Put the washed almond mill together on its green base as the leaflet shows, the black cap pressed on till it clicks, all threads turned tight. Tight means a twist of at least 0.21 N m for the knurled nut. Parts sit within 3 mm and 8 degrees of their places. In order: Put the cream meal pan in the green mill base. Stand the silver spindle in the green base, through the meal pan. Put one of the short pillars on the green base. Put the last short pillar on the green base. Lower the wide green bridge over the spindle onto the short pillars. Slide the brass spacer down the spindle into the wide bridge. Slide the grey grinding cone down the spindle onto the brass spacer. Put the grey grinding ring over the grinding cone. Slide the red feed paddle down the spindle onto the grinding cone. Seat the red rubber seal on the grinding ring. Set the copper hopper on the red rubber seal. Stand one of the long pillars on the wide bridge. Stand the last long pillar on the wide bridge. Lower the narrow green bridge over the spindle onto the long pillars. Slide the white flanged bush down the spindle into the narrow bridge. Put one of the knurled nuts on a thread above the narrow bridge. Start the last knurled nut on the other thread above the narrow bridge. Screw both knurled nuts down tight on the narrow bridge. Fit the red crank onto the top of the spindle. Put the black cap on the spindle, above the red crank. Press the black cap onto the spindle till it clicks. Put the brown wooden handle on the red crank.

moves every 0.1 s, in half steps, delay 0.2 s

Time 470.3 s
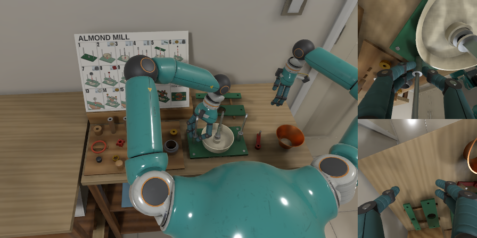C550 R607698448489599502482500402074t500454645i512545647m488545646e659647387 L521710400470592474571503429012t500517646i512489646m488488647e476622392

Lt500508500i500490501m500489500
hold
Lt500504500i500493500m500493500
Lt500499500
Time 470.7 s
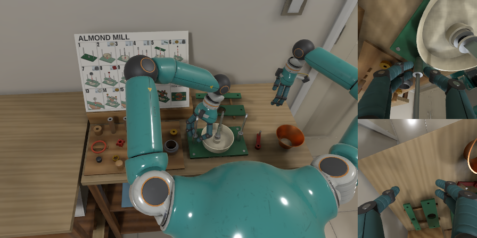C550 R607698448489599502482500402074t500454645i512545647m488545646e659647387 L521710401470592474571503429024t500523645i512482646m488482646e476622392

R500498500 L500498500t500499500
R497488500 L500486500t500499500i500499500
R490476498 L500472500
R469466496 L499452499
